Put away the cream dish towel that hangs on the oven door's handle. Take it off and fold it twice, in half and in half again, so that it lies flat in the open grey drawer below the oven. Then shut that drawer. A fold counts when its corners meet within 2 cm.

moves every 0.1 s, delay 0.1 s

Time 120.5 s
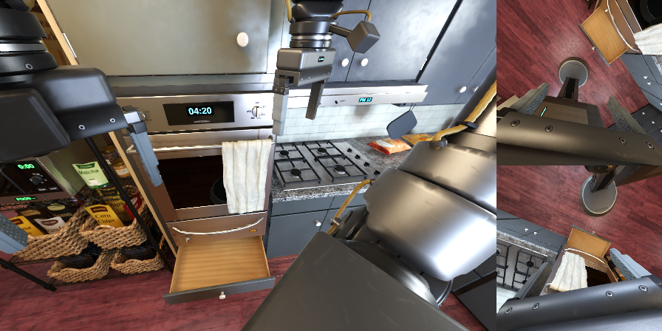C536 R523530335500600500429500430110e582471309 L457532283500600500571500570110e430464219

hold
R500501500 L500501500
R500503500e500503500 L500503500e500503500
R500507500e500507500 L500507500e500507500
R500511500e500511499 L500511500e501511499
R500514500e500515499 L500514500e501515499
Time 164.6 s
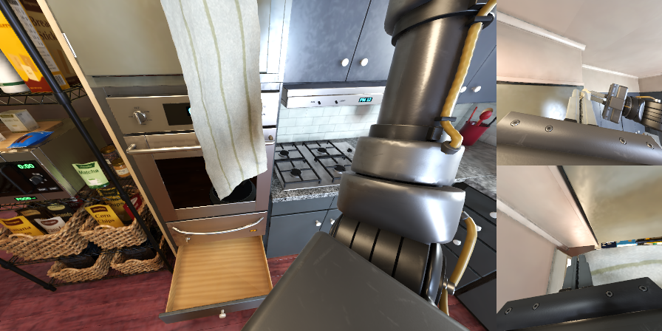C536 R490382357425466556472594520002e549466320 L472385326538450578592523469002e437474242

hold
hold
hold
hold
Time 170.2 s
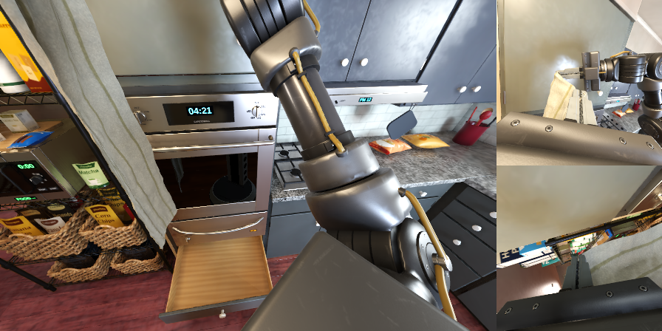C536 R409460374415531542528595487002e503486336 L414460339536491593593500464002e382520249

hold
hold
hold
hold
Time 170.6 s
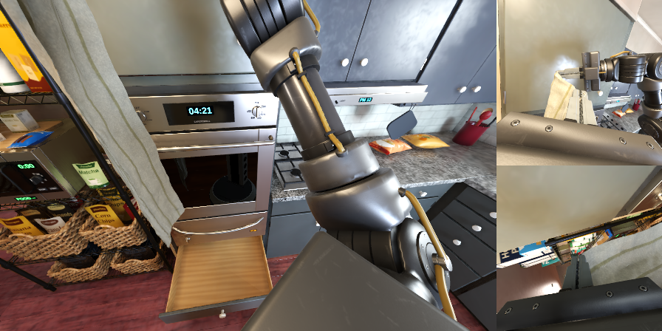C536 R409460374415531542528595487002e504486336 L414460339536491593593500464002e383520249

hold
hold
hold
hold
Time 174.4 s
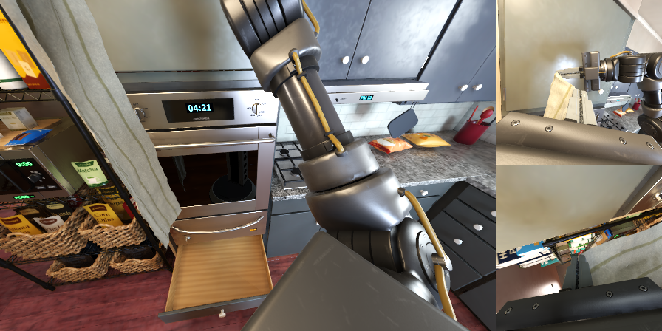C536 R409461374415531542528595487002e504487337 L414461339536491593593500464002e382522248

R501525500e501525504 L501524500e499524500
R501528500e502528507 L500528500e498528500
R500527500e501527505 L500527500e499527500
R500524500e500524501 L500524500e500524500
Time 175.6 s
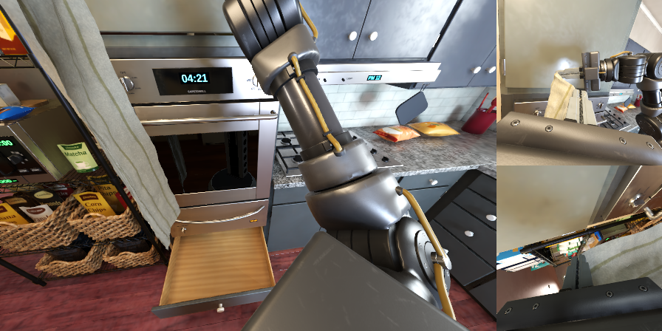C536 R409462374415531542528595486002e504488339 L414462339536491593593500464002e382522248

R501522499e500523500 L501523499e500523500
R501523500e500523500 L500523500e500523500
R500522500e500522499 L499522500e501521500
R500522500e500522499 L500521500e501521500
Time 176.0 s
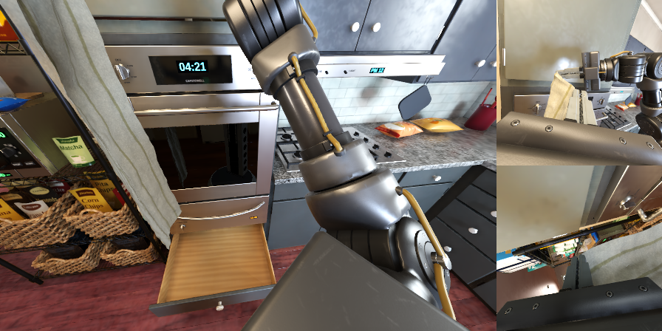C536 R409462375415531542528595487002e504488339 L414462339536491593593500464002e381522248

R500522499e500522499 L500522500e500522500
R500522499e500522499 L501522500e500522500
R500522499e500522499 L500522500e500522500
R500522500e500522499 L500522499e500522500
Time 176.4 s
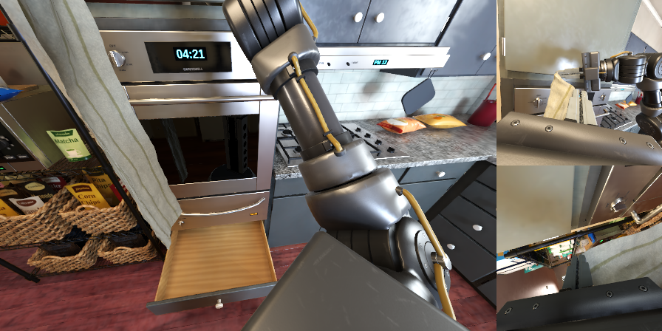C536 R409462374415531542528595487002e504488339 L414462339536491593593500464002e381522248

R500522500e500522500 L500522500e500522500
R500522500e500522500 L500522500e500522500
R501522499e500523500 L500522500e500522500
R501522500e500522499 L500522499e500522500
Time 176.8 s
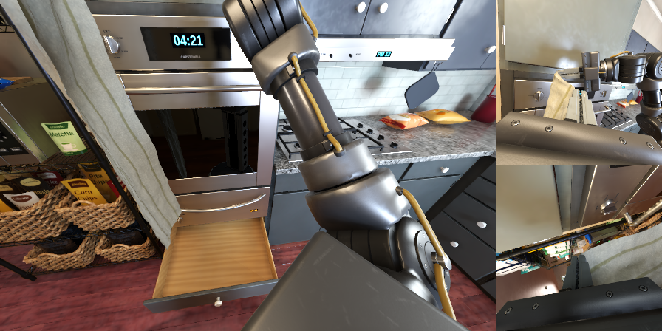C536 R409462374415531542528595487002e504489339 L414462339536491593593500464002e381523248

R500522500e500522499 L501522499e501522500
R500521500e500521499 L500521500e501522500
R500521499e500521499 L500521500e501521500
R500523499e501523500 L500523500e500523500
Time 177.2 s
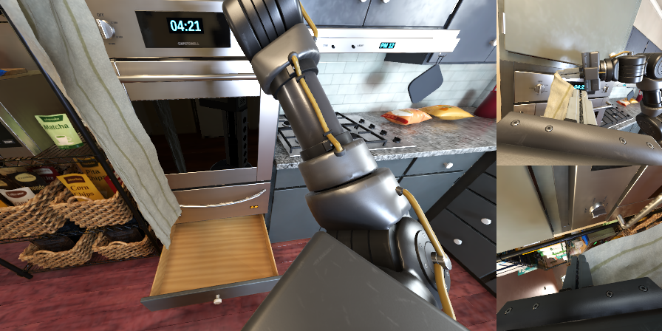C536 R409462375415531542528595487002e504488339 L414462339536491593593500464002e381522248

R500524500e501524501 L501524499e500524500
R500523500e500523500 L500523500e500523500
R500522500e500522499 L500521500e500521500
R500521499e500522499 L500521500e500521500
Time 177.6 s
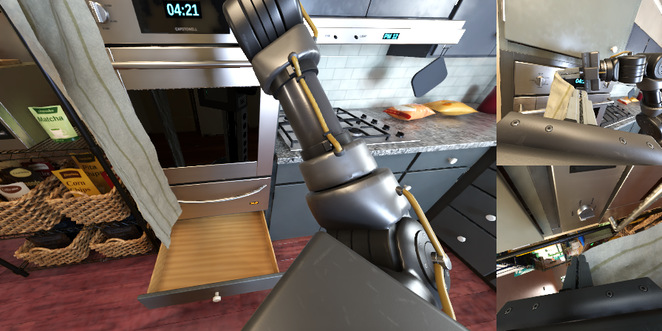C536 R409462375415531542528595487002e504488339 L414462339536491593593500464002e381522248

R501521499e500522500 L501522499e500522500
R501521500e500521499 L500521499e500521500
R500522500e500522499 L500522500e500522500
R500522500e500522499 L500521500e501521500
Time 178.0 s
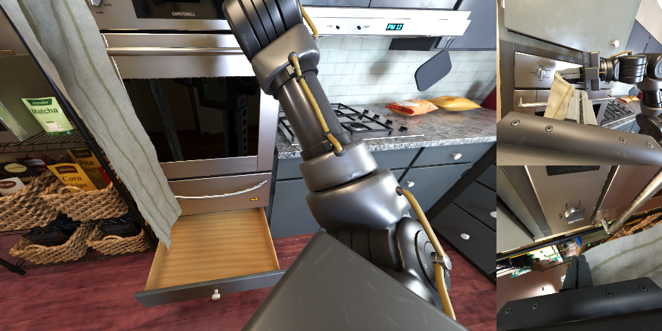C536 R409462374415531542528595487002e504488339 L414462339536491593593500464002e381522248

R500522499e500522499 L500522500e501522500
R500522500e500523499 L500522500e500522500
R500522500e500522500 L501523500e500523500
R500521500e500522499 L501522500e500522500
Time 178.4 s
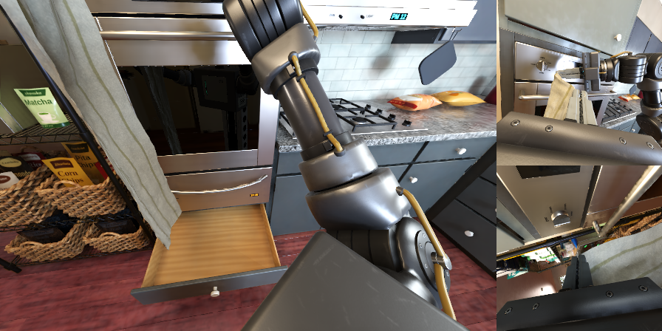C536 R409462374415531542528595487002e504489339 L414462339536491593593500464002e382523248

R500519500e500519496 L500519500e501519500
R501515499e499515491 L500514499e503514499
R501511499e499511493 L500510499e502510499
R501506499e499507497 L501507499e501507500
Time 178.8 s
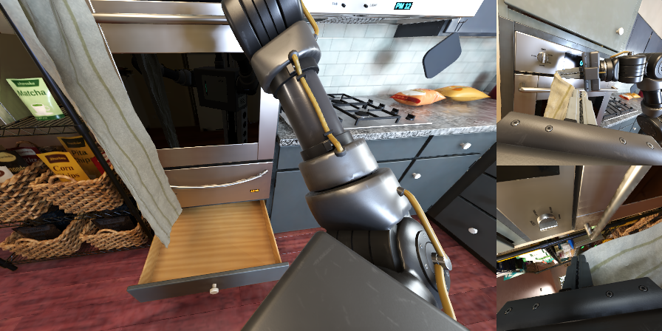C536 R409461374415531542528595487002e504486337 L414461339536491593593500464002e382521248

R500503500e500503501
Re500502501
hold
hold
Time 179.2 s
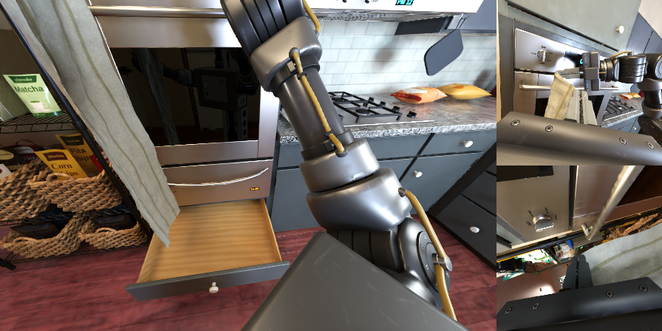C536 R409460374415531542528595487002e504486337 L414460339536491593593500464002e382520248

hold
hold
hold
hold
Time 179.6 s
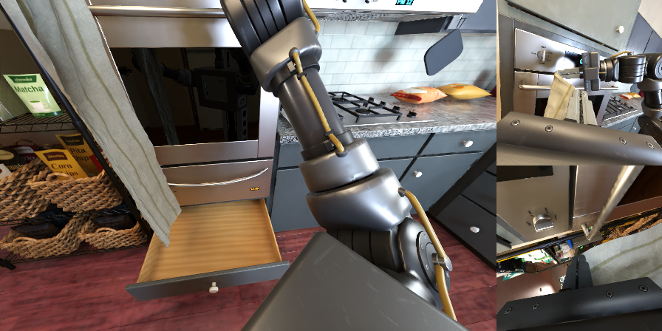C536 R409460374415531542528595487002e504486337 L414460339536491593593500464002e382520248

hold
hold
hold
hold
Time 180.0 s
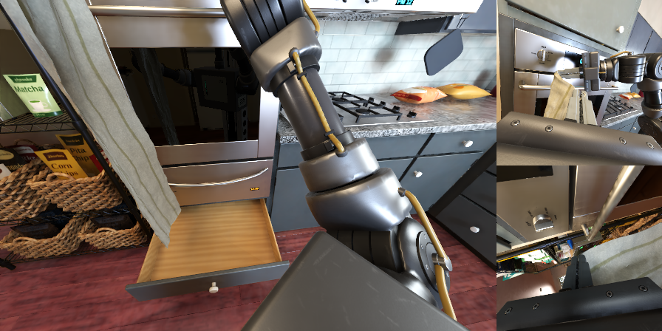C536 R409460374415531542528595487002e504486337 L414460339536491593593500464002e382520248

hold
hold
hold
hold
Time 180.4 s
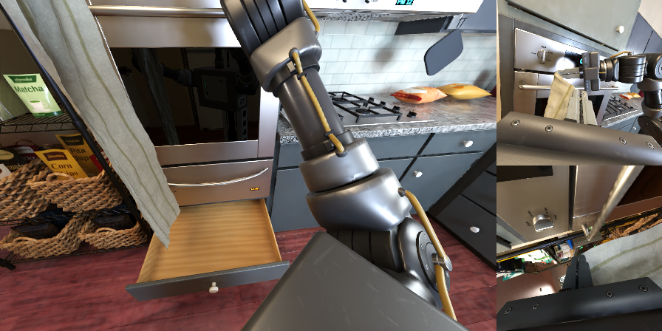C536 R409460374415531542528595487002e504486337 L414460339536491593593500464002e382520248

hold
hold
hold
hold
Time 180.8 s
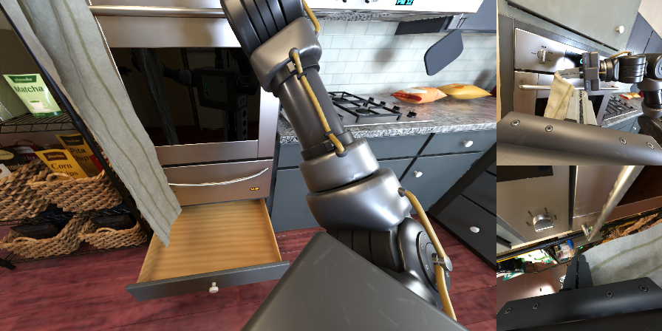C536 R409460374415531542528595487002e504486337 L414460339536491593593500464002e382520248

Re497503501
Re493506502
R500500499e490508502
Re490508502
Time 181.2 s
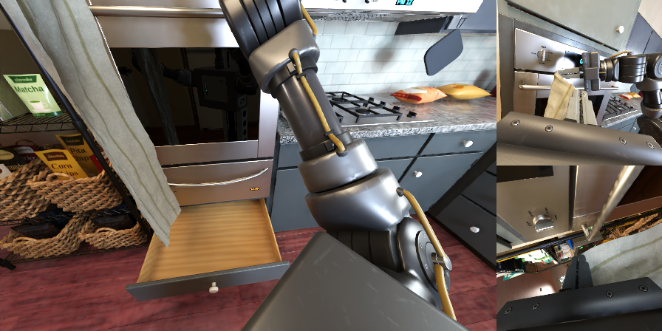C536 R409460375415531542528595487002e502487337 L414460339536491593593500464002e382520248

Re490509502
Re490509502
Re489510502
Re489510502
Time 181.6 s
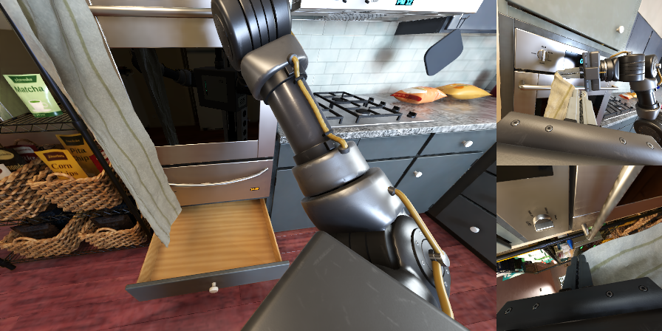C536 R409460374415531542528595486002e499490338 L414460339536491593593500464002e382520248

Re488511502
Re487512501
Re486513501
Re485513500
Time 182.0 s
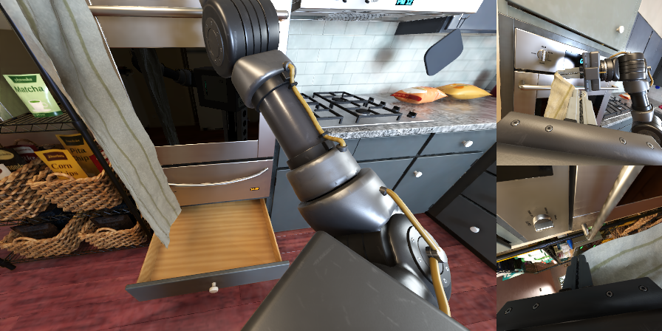C536 R409460374415531542528595486002e494494338 L414460339536491593593500464002e382520248

Re484514499
Re483515498
Re482515496
Re480516495
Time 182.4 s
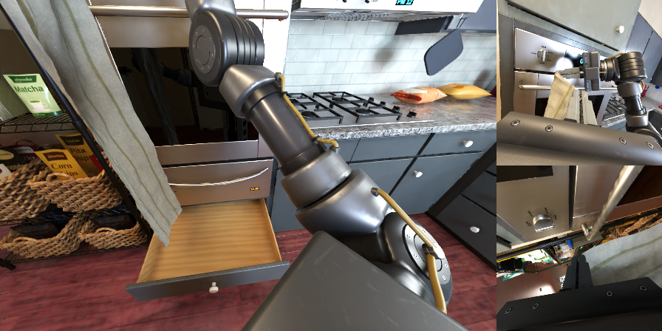C536 R409460374415531542528595486002e488499338 L414460339536491593593500464002e382520248

Re480516494
Re480516493
R500501500499500499500
R499502499499500497500 L500501499499501500500
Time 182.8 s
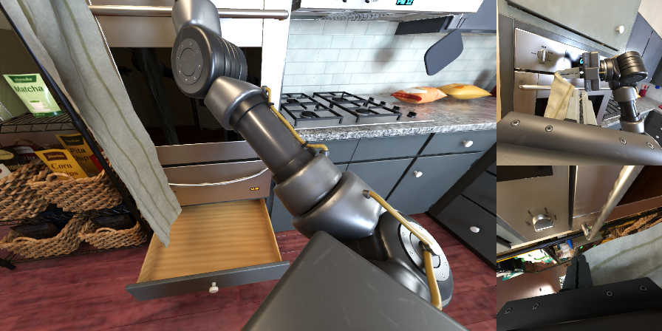C536 R409460374415531542528595486002e481505336 L414460339536491593593500464002e382520248

R500503499497500494500 L500502499
R500505498496500491500 L501503498498502500500
R499507498494500488500e512478493 L501504498498503501500
R499509498493500486500e516473491 L501505497498504501500
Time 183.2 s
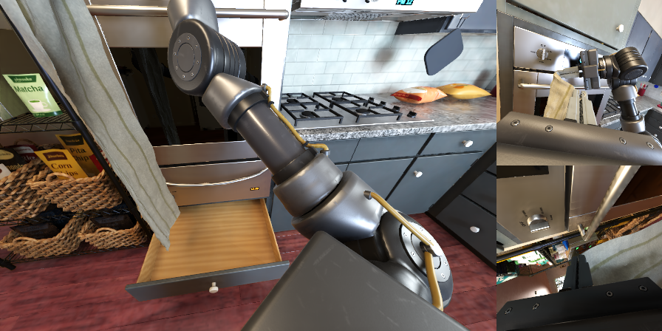C536 R408462374417539540535592483002e482502334 L414461339537492592593500462002e382520248

R499509498493500486500 L501505498498505501500
R500508498494501488500 L500505498498504501500
R500506498495501491500 L501504498498503501500
R500504499496500493500
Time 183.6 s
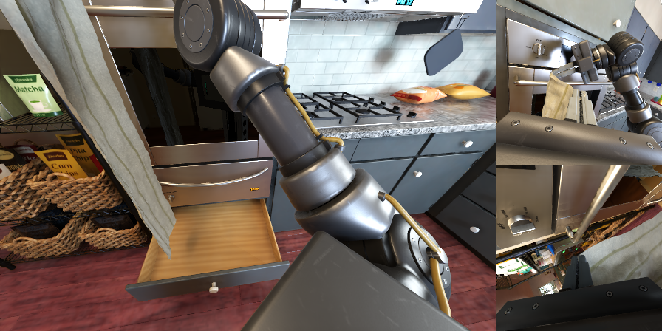C536 R408465374424554537549584476002e488492330 L414463339542495591591500458002e382520247

hold
L500500500
hold
hold
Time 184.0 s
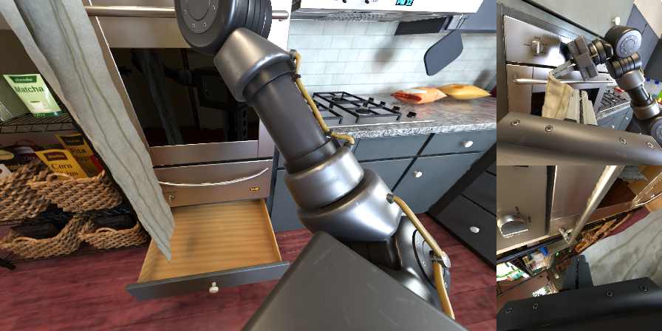C536 R408467373429562534555579473002e491487327 L415464338544497590590500456002e382519247

hold
R500501499 L500501500
R500506499e497509501 L500505500e500506500
R500514500e497517500 L500513500e500514500
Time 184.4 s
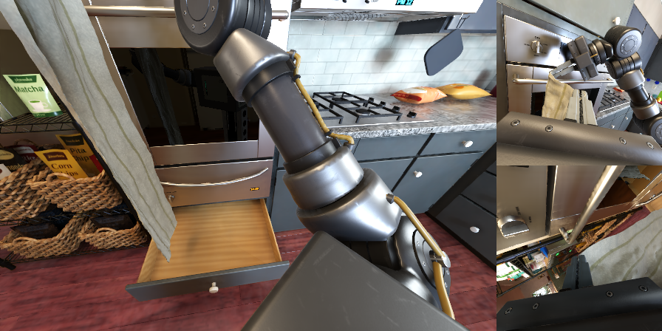C536 R408467373429562534555579473002e491488327 L414464338544497590590500456002e382520247

R500523500e498525501 L500522500e500522500
R500529500e498529503 L500529500e498529500
R501529500e498529504 L500529500e498530501
R501528500e499527503 L500527500e499528501
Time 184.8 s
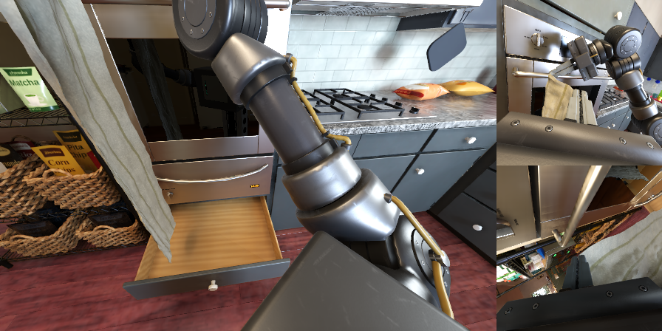C536 R408467373429562534555579473002e489489328 L415465338544497590590500456002e381520247

R501524500e500523500 L500523500e500523500
R501523499e501522499 L501522499500501500500e500522500
R500522499e501522498 L500522499e500522500
R500518499e502518495 L500519500e502519499
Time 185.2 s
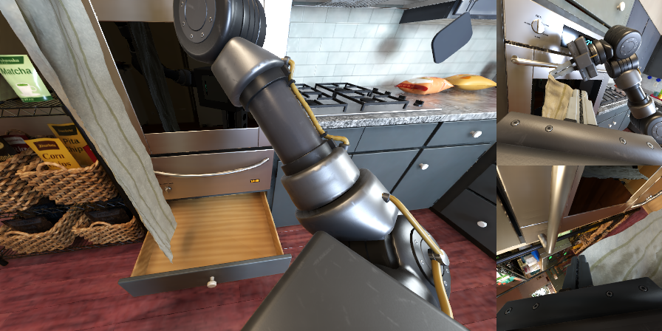C536 R408468373429562534555579473002e489490329 L415465338544497590590500456002e381521247

R500511500e503511495 L500511500e502511499
hold
hold
hold
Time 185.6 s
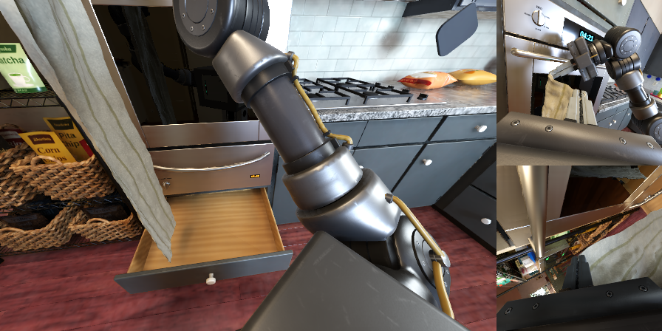C536 R408466373429562534555579473002e490488327 L414464338544496590590500456002e382519247

hold
hold
hold
hold
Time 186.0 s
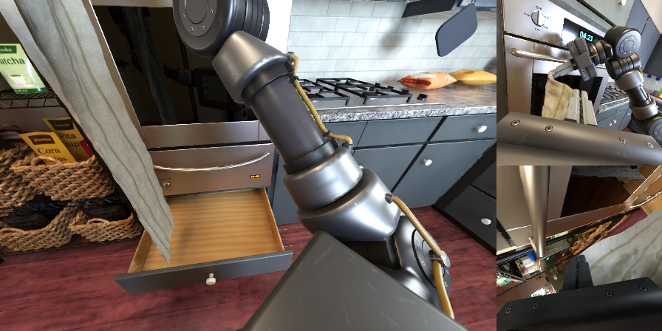C536 R408467373429562534555579473002e490488328 L414464338544497590590500456002e382519247

hold
hold
hold
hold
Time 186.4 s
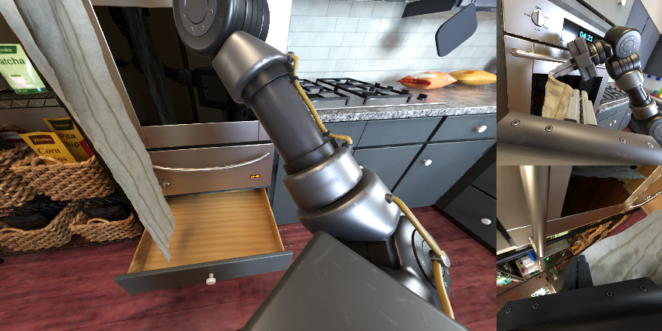C536 R408467373429562534555579473002e490488328 L414464338544497590590500456002e382519247

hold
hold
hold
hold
